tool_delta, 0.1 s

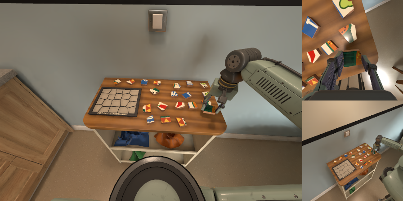R 288 429 337, -1 100 0, 89 1 -46, 50. Base. Camera 1341, 0 75 66, 100 0 0

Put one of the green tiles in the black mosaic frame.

R482448498500500475495 B500500500
